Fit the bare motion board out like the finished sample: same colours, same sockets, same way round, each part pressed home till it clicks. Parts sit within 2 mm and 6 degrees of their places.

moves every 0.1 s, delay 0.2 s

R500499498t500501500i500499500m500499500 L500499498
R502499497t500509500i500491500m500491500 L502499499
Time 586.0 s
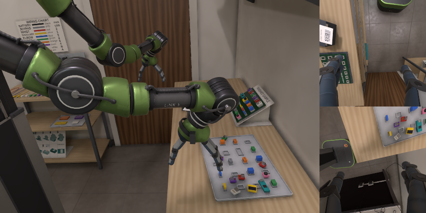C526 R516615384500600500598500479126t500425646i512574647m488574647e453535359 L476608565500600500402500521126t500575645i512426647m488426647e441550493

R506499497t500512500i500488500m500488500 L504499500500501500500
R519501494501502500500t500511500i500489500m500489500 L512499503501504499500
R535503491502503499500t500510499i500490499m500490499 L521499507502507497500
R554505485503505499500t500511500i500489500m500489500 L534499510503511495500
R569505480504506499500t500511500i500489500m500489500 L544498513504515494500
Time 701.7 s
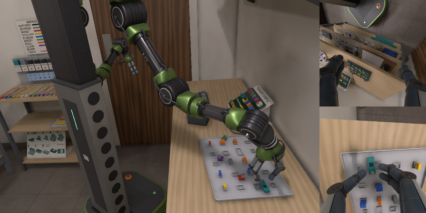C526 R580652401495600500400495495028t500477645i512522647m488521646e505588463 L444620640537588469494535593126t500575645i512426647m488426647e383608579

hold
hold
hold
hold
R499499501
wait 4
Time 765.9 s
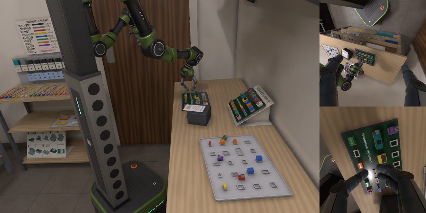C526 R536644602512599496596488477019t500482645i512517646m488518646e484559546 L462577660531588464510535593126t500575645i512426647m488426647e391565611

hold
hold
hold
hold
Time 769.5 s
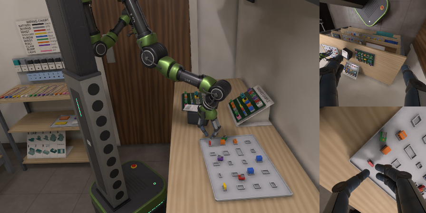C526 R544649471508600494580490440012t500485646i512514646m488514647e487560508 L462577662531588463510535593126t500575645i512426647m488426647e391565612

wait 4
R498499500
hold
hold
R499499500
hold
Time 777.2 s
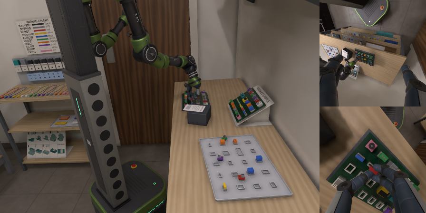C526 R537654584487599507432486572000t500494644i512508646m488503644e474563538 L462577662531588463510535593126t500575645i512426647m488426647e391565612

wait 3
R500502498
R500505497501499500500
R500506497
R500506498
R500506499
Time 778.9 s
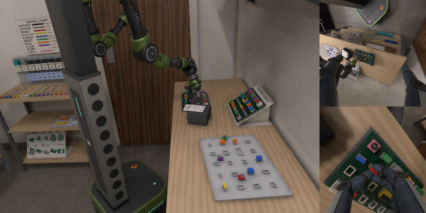C526 R538657583487599507431486571000t500495644i512508646m488503644e475563539 L462577662531588463510535593126t500575645i512426647m488426647e391565612

hold
hold
Rt500503499i500493497m500498499
R499500499t500501500i500499500m500500501
R499499499t500499500i500502500m500502500
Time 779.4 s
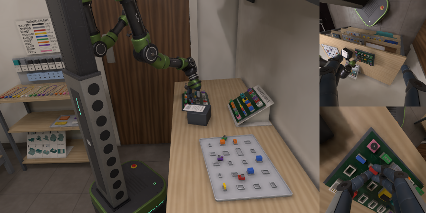C526 R538657583487599507431486571000t500494644i512508646m488503644e475563539 L462577662531588463510535593126t500575645i512426647m488426647e391565612

R499497499t500497500i500503500m500503500
R499492499t500497500i500503500m500503500
R499486499m500503500
R499483499t500499500
R499485499t500499499i500500499
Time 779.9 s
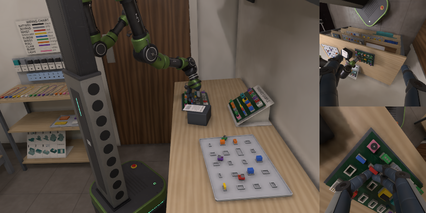C526 R538656583487599507431486571000t500491645i512511646m488505644e474563538 L462577662531588463510535593126t500575645i512426647m488426647e391565612

R500490499t500498500i500499500m500503501
Rt500497501i500500501m500504502
Rt500497501m500505502
hold
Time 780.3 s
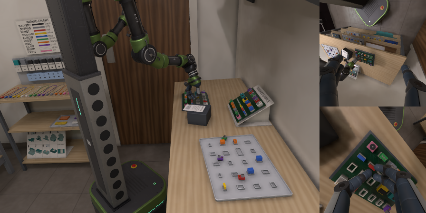C526 R538651583487599507431486571003t500490644i512512646m488507644e473563537 L462577662531588463510535593126t500575645i512426647m488426647e391565612

Ri500501500
R499499499500498499500t500503501i500495500m500497501
R498499499500490498500i500494500
R497500499500479495500t500504500m500495500
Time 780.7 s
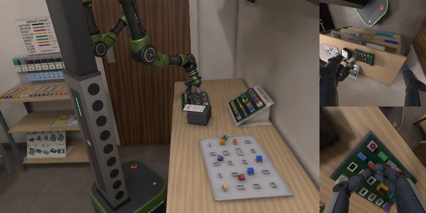C526 R538651583487599507431486571008t500487645i512512647m488512646e473563537 L462577662531588463510535593126t500575645i512426647m488426647e391565612

R496500499500464492500t500506500i500494500m500494500
R495500498500454490500t500505498i500497498m500496498
R495499498500454490500t500512495i500491496m500491496
R496499498501463492500t500520489i500484492m500484492
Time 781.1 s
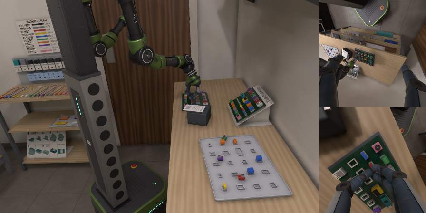C526 R537651583492600503413491548000t500492646i512506647m488506647e469564534 L462577662531588463510535593126t500575645i512426647m488426647e391565612

R498502498501478495500t500523486i500481490m500481490
R500505499501490497500
R500508499
R499508500
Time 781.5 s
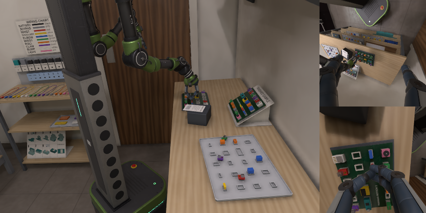C526 R536651583500600499400500510000t500499643i512502645m488502645e462565527 L462577662531588463510535593126t500575645i512426647m488426647e391565612

R498508499
R497509499
R497509498m500485492
R497509498
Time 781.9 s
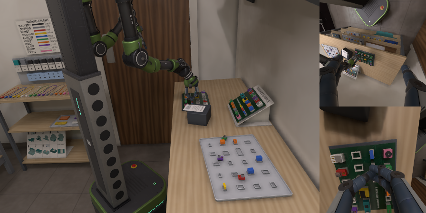C526 R536654583501600500400501509000t500499642i512501644m488501644e462565528 L462577662531588463510535593126t500575645i512426647m488426647e391565612

hold
hold
R499500498
R499493498
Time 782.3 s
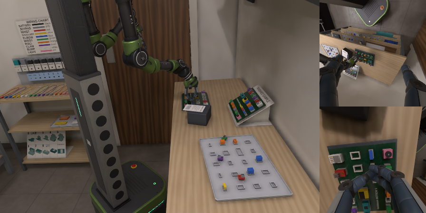C526 R536654583501600500400501508000t500499642i512501644m488501644e463565528 L462577662531588463510535593126t500575645i512426647m488426647e391565612

R499487500
R499482503
R498483507
R498486510
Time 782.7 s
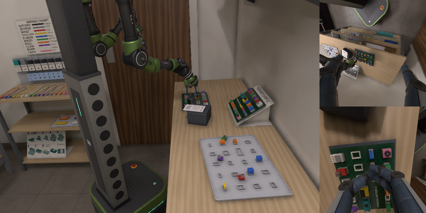C526 R536652583501600500400501509000t500499642i512501644m488501644e462565527 L462577662531588463510536593126t500575645i512426647m488426647e391565612

R499492509
R500496505
hold
hold
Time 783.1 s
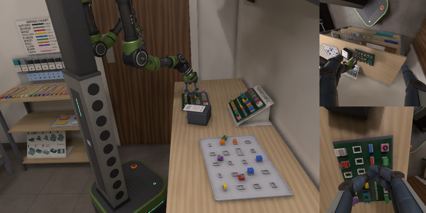C526 R536648586501600500400501509000t500499642i512501644m488501644e462565528 L462577662531588463510535593126t500575645i512426647m488426647e391565612

hold
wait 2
R500499497t500515491i500487493m500488493
R502497494500501500500t500501497i500500498m500500498
R507491484500503501500t500485502i500515501m500515501
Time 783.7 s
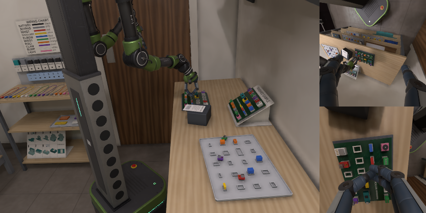C526 R536648586501600500400501509000t500499642i512501644m488501644e463565528 L462577662531588463510535593126t500575645i512426647m488426647e391565612

R513483472500506501500t500480503i500519502m500519502
R520472456500510501500
R525465444500513502500t500489502
R530467434500515502500
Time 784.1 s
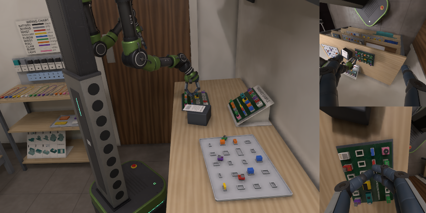C526 R538645582500600500401500512004t500489643i512510645m488511645e461565526 L462577662531588463510536593126t500575645i512426647m488426647e391565612

R532474430500516502500
R533485428500516502500i500501500
R533492428499516502500
R533497428499516502500
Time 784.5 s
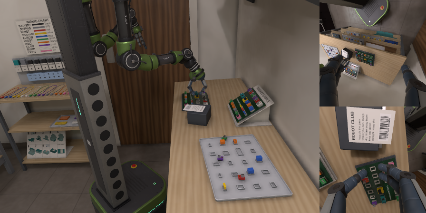C526 R543634559497600501404497528025t500478645i512520646m488520646e454565522 L462577662531588463510535593126t500575645i512426647m488426647e391565612

R533499428499516502500
R533501427500516502500
R533501427500516501500
R533497427500516501500
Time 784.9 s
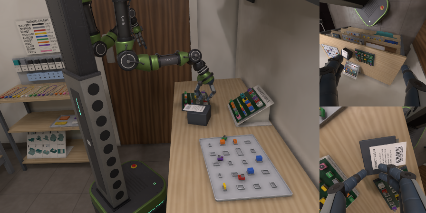C526 R550632533495600503411494546025t500478645i512521647m488520646e453565524 L462577662531588463510536593126t500575645i512426647m488426647e391565612

R533491428500516501500
R533487429500516502500
R531486433500515502500
R526488442500513501500
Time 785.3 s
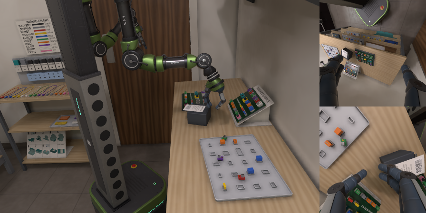C526 R557632506494600506422491562025t500478645i512521647m488520646e462565525 L462577662531588463510535593126t500575645i512426647m488426647e391565612

R520491455500510501500
R513493470499507500500
R507495483499504500500
hold
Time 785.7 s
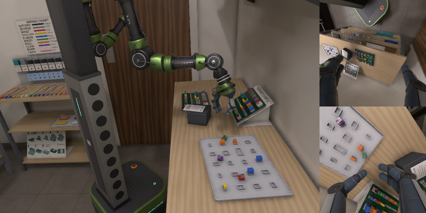C526 R563628484493599509433489574025t500478645i512521647m488520646e473564521 L462577662531588463510535593126t500575645i512426647m488426647e391565612

R500498498
hold
hold
hold
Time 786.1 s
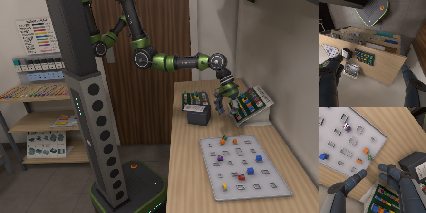C526 R564627480493599508436489576025t500478645i512521647m488520646e476564519 L462577662531588463510535593126t500575645i512426647m488426647e391565612

R499501500 L499501500
R499507500e501508500 L499507500e500508501
R499516500e501517500 L499516500e500517501
R499525500e501524500 L498526499e500525499
R499531500e501526500 L499531499e498527498
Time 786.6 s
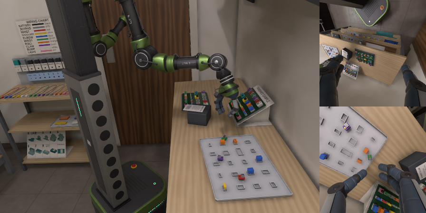C526 R564627480493599508436489576025t500478645i512521647m488520646e476564519 L462578662531588463510535593126t500575645i512426647m488426647e391565612

R499530500e501526500 L499531499e498526498
R499528499e500526500 L499528499e499526499
R499524499e500526500 L498525500e500526500
R499524499e500526500 L498525500e500526501
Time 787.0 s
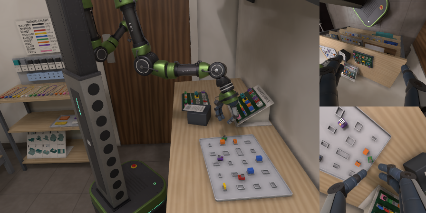C526 R564638480493599508436489576025t500478645i512521647m488520646e476573519 L462588662531588463510536593126t500575645i512426647m488426647e391574612

R499523500e500526500 L498523500e501526501
R499518500e500526500 L499519500e502526504
R499510500
hold
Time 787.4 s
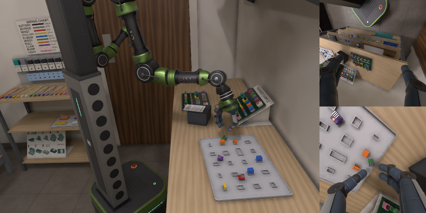C526 R564646480493599508436489576025t500478645i512521647m488520646e476582519 L462597662531588463510535593126t500575645i512426647m488426647e391583611

hold
hold
hold
R498503500
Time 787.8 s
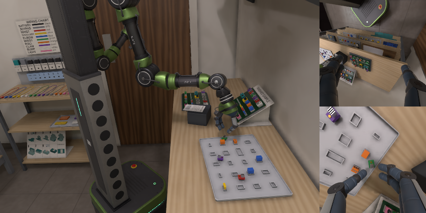C526 R564649480493599508436489576025t500478645i512521647m488520646e476586519 L462600662531588463510535593126t500575645i512426647m488426647e391587612

R498506500
R498508500
R498507500
hold
hold
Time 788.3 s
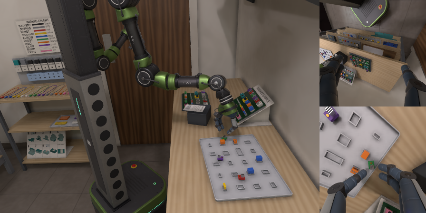C526 R564651480493599508436489576025t500478645i512521647m488520646e476586519 L462600662531588463510535593126t500575645i512426647m488426647e391587612

hold
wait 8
R499507500501498500500
R499515501501496500500
R498520501
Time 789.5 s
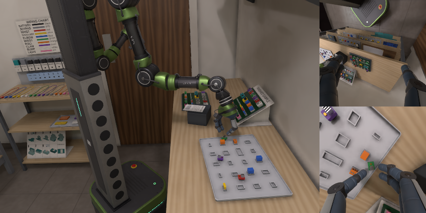C526 R563652480493599508436489576025t500478645i512521647m488520646e476586519 L462600662531588463510535593126t500575645i512426647m488426647e391587612

R499519500
R499514500
R499509499
hold
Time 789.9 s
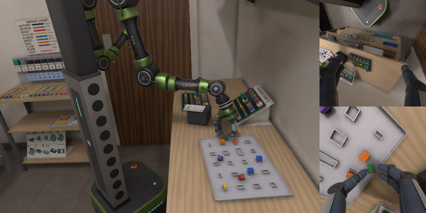C526 R563658480492599509433488574025t500478645i512521647m488520646e476586519 L462600662531588463510535593126t500575645i512426647m488426647e391587612

R498502499
hold
hold
R499499500
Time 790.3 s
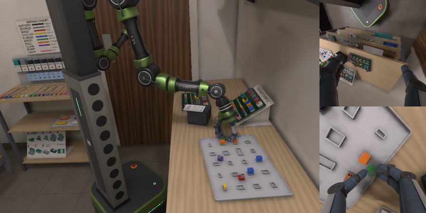C526 R563660480493599509433489574025t500478645i512521647m488520646e477586519 L462600662531588463510535593126t500575645i512426647m488426647e391587612

Rt500504500i500496500m500496500
Rt500510500i500495500m500495500
Rt500504500
Rt500505500i500495500m500495500
Rt500501500i500499500m500499500
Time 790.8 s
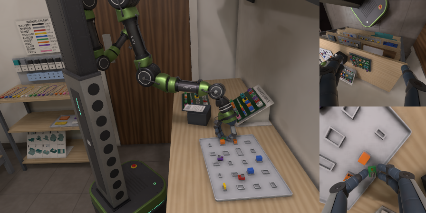C526 R563661480493599509433489574017t500483645i512518647m488517647e477586519 L462600662531588463510535593126t500575645i512426647m488426647e391587612

Rt500505498i500498499m500498499
Rt500505498i500498499m500498499
Rt500506498i500496499m500497499
Rm500496499
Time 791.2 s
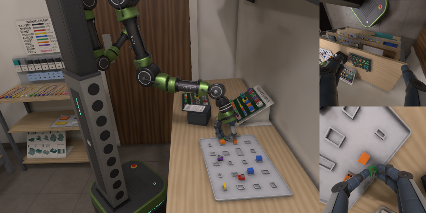C526 R563660480493599509433489574015t500485645i512517647m488516647e477586519 L462600662531588463510535593126t500575645i512426647m488426647e391587612

Rt500504499
hold
R500499498
R501499496
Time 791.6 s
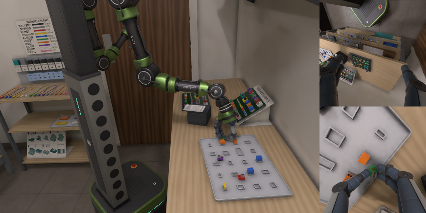C526 R563660480493599509433489574014t500486645i512517647m488517647e477586519 L462600662531588463510535593126t500575645i512426647m488426647e391587612

R502499494
R502499492
R501499492
R501499494
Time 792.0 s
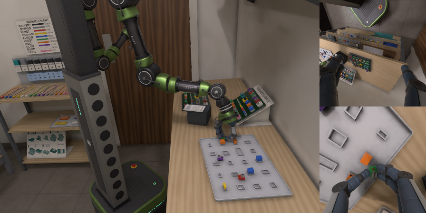C526 R564660479493599509433489574014t500485645i512517647m488516647e477586519 L462600662531588463510535593126t500575645i512426647m488426647e391587612

hold
R500499498
hold
hold
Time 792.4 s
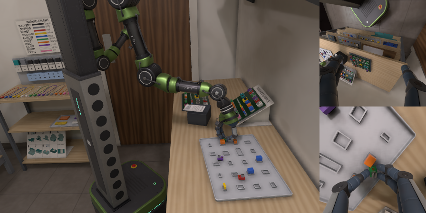C526 R564660477493599509433488574014t500485645i512516647m488516647e478585518 L462600662531588463510535593126t500575645i512426647m488426647e391587612

R499499500
Rt500503499i500497499m500497499
R499500500500499499500t500501500i500499500m500499500
R499500500499499499500t500499500i500501500m500501500
R499501500498500497500t500498500i500502500m500502500
R498501501497500496500t500497500i500504500m500504500
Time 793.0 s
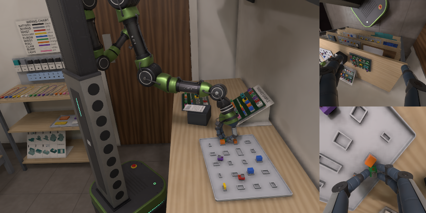C526 R564660477493599509433489574014t500485645i512517647m488516647e478585518 L462600662531588463510535593126t500575645i512426647m488426647e391587612

R498501501497500496500t500495500i500505500m500505500
Rt500495500i500503500m500504500
Rm500501500
hold
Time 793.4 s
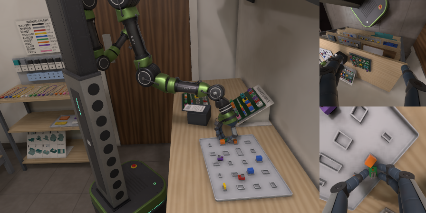C526 R564661477496600505433493574021t500482645i512520647m488520647e476586519 L462600662531588463510535593126t500575645i512426647m488426647e391587612

Rt500499500
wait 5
R498500499
R498500500500501500500
R497500500
hold
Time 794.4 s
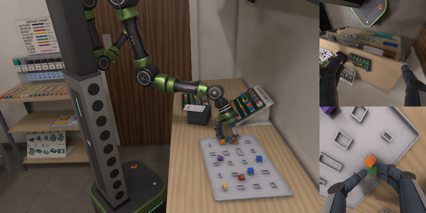C526 R564661477497600504433494574026t500478645i512521647m488521647e476586519 L462600662531588463510535593126t500575645i512426647m488426647e391587612

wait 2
Rt500504500i500495500m500495500
Rt500505500i500494500
Rt500505500i500494500m500494500
Rt500505500i500494499m500494500
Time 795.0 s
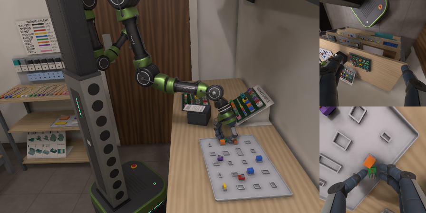C526 R564661477496600504433494574025t500479645i512521647m488520647e475586519 L462600662531588463510535593126t500575645i512426647m488426647e391587612

Rt500505500i500494500m500495500
Rt500504498i500496498m500497498
Rt500509496i500493497m500493497
Rt500513494i500490495m500490495
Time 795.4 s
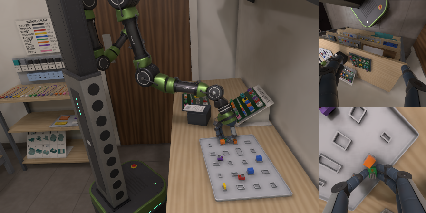C526 R564661477496600504433494574015t500483646i512515648m488515648e475586519 L462600662531588463510535593126t500575645i512426647m488426647e391587612

hold
Ri500490496
hold
hold
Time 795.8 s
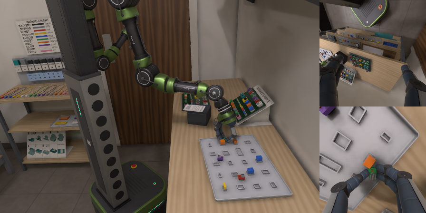C526 R564661477496600504433494574013t500484645i512514646m488514646e475586519 L462600662531588463510535593126t500575645i512426647m488426647e391587612

R499496500
R499482500
R499468501
R498466506500501500500
R496475513500503500500
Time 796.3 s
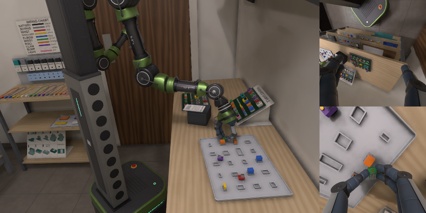C526 R564658477497600504433494574013t500484645i512514646m488514646e475586519 L462600662531588463510535593126t500575645i512426647m488426647e391587612

R492487528500506500500
R489493542500508500500
R486493558500511500500
R484488568500513501500
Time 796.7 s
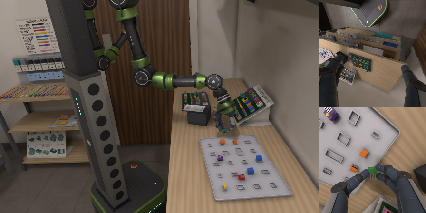C526 R563650484497600504437495577013t500484645i512514646m488514646e473587521 L462600662531588463510535593126t500575645i512426647m488426647e391587612

R483477573500514501500
R481469575501515501500
R481467576501515500500
R481470576501515500500
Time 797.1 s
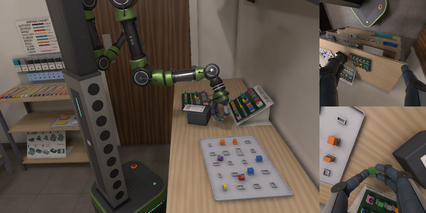C526 R563645508497600504449495586013t500484645i512514646m488514646e469587525 L462600662531588463510535593126t500575645i512426647m488426647e391587612

R482479577501515501500
R482488577501515501500
R482500577502515501500
R481511577502515501500
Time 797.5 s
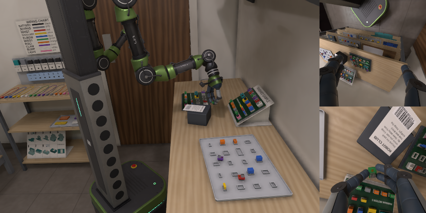C526 R561636535499600505466495594013t500484645i512514646m488514646e471587528 L462600662531588463510535593126t500575645i512426647m488426647e391587612

R481523577502515501500
R482531577501515501500
R482531576501514501500
R482525575502514501500
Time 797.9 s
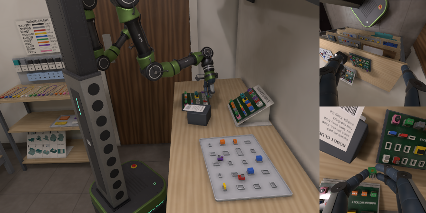C526 R560640563500600506483494598013t500484645i512514646m488514646e480585535 L462600662531588463510535593126t500575645i512426647m488426647e391587612

R483514570502513500500
R484506563502512500500
R488504548502509500500
R491507533501507501500
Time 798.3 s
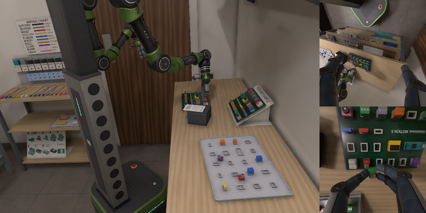C526 R559649589501600506500494600013t500484645i512514646m488514646e490580548 L462600662531588463510535593126t500575645i512426647m488426647e391587612

R495513518
R497515508500502501500
R499511502
hold
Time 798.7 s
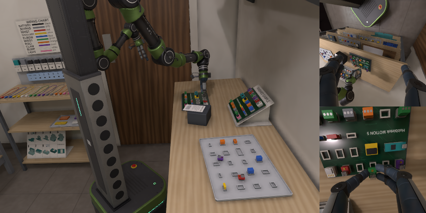C526 R559652601501600507508493599013t500484645i512514646m488514646e496574558 L462600662531588463510535593126t500575645i512426647m488426647e391587612

hold
hold
hold
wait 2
R500500498
